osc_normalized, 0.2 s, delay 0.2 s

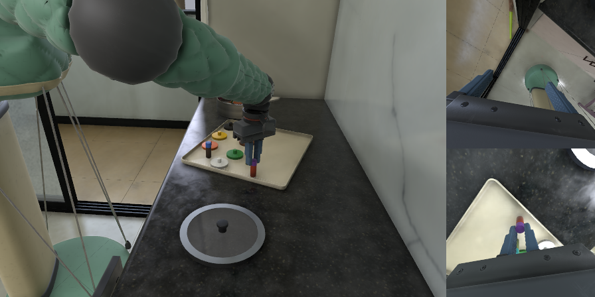R 668 -327 57, 0 0 -100, -96 -29 0, 17. L 456 451 242, 0 0 -100, 0 -100 0, 110. Base. Camera 393 -1066 515, 22 85 -47, 97 -24 0

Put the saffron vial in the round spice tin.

[0.005, -0.002, 0.101, 0.000, 0.000, 0.000, 0.83, 0.000, 0.000, 0.000, 0.000, 0.000, 0.000, -1.00, 0.000, 0.000, 0.000]
